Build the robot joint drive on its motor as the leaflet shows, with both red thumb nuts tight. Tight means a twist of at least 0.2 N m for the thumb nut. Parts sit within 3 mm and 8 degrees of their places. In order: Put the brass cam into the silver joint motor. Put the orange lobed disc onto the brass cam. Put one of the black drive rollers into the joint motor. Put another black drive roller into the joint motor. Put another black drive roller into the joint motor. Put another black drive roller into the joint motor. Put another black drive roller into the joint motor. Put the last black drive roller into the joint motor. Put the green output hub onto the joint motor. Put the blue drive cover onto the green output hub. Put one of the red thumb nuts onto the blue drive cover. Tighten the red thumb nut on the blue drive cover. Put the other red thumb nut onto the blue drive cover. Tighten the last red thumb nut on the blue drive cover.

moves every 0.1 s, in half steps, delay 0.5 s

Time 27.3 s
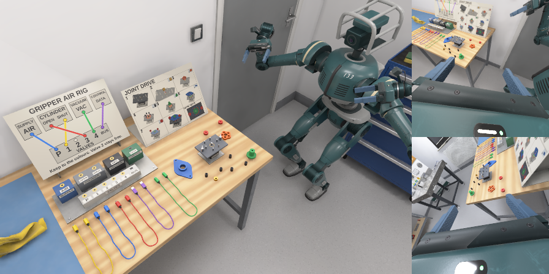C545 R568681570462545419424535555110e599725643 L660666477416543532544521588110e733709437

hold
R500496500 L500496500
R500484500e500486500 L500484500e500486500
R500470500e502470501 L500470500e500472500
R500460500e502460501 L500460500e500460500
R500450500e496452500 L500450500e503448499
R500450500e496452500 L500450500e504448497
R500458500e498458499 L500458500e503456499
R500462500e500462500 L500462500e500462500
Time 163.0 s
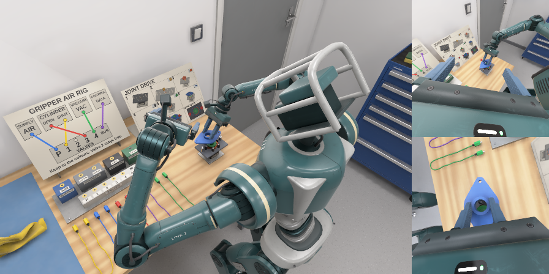C545 R508717468459584464435500576039e604663500 L484634403517543589594521472110e456677324

hold
hold
R500506497
R500510497500498500500
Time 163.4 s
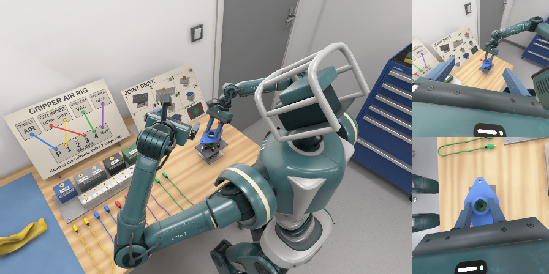C545 R512719470464584458424500565039e606665500 L484634403517543589594521472110e456677324

hold
hold
hold
R503504500
R503510500
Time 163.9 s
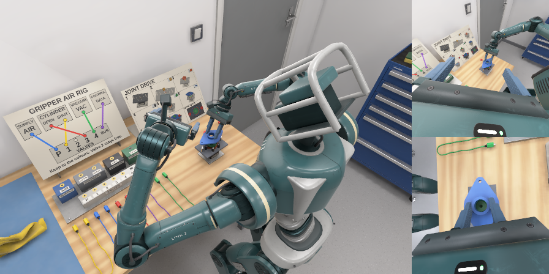C545 R512720470464584459424500565039e606666500 L484634403517543589594521472110e456677324

R503514500
R501514502
R500514500
R500512500
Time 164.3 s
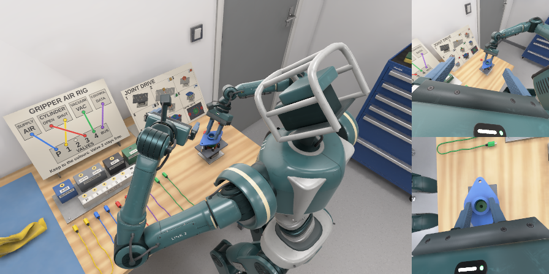C545 R512721470465584458424500565039e605667500 L484634403517543589594521472110e456677324

hold
R500502500
hold
hold
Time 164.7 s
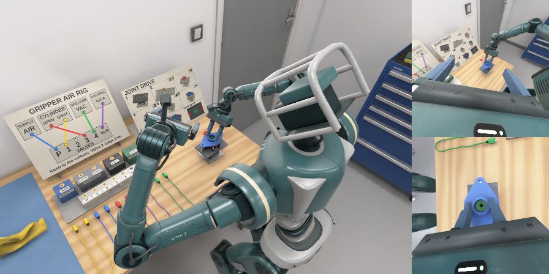C545 R512724470465584458424500565039e606668500 L484634403517543589594521472110e456677324

R500510500
R500520500
R500516500
hold
hold
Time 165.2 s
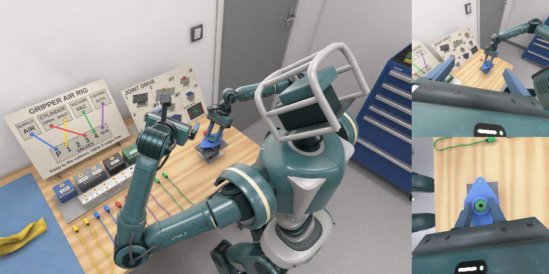C545 R512726470465584458424500565039e606669500 L484634403517543589594521472110e456677324

R500502500500500500511
hold
hold
hold
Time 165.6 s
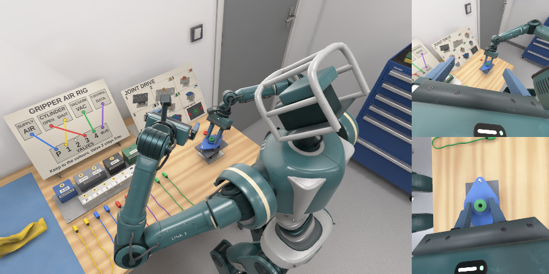C545 R512728470465584458424500565039e605670500 L484634403517543589594521472110e456677324

hold
hold
R500476503502500499500
R498456510505502496500
R492460536512506490500
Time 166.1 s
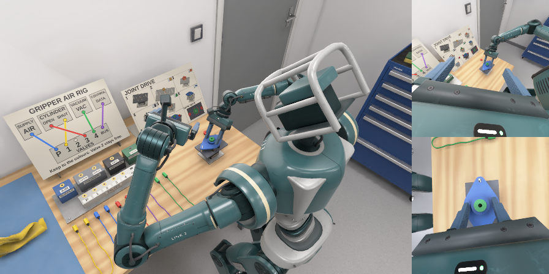C545 R512729470465584458424500565050e605670500 L484634403517543589594521472110e456677324

R487480564521508482492
R484504580526510478500
R483524581527510476500e444472485
R484546580527510476500e439486482
R486560581527510476500e433508478
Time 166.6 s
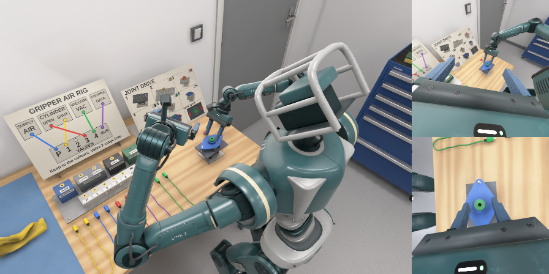C545 R512723472466586461425500566050e605667500 L484634403517543589594521472110e456677324

R487572580526510475500
R488574574524510476500
R492566552517506483500
R495550528511502491500
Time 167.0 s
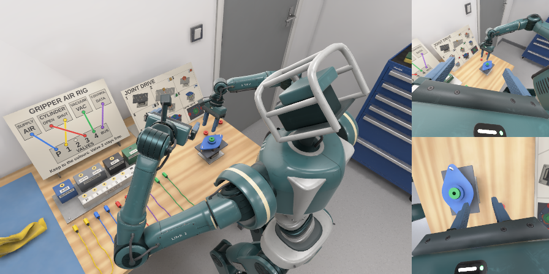C545 R509725489480596479430500571050e596661498 L484634403516543589594521472110e456677323

R498530513
hold
hold
hold
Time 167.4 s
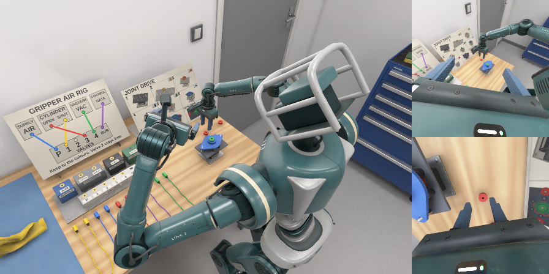C545 R506740505497600497435501576042e580665492 L484634403516543589594521472110e456677323

R503514492
R505530485
R504536489
R500530497
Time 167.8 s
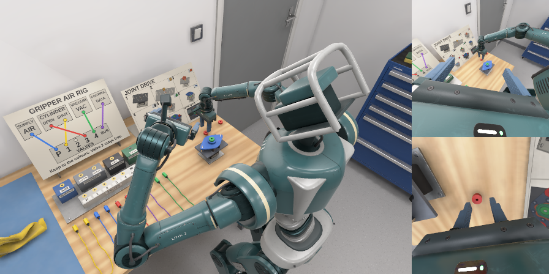C545 R506745508500600500436500577042e575669489 L484634403516543589594521472110e456677323

R500520500
hold
hold
R500498500502500499460
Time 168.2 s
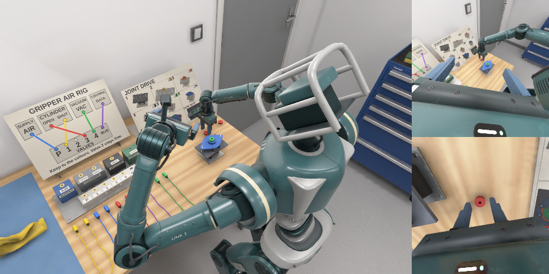C545 R506749506500600500436500577042e576670489 L484634403517543589594521472110e456677323

R500500500502500499460
R500500500500500500464
hold
hold
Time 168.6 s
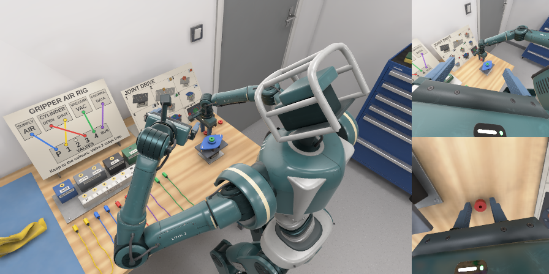C545 R506753506500600500436500577042e575673489 L484634403517543589594521472110e456677323

hold
R503478495500498500500
R508454488500496500500
R517432474500488500500
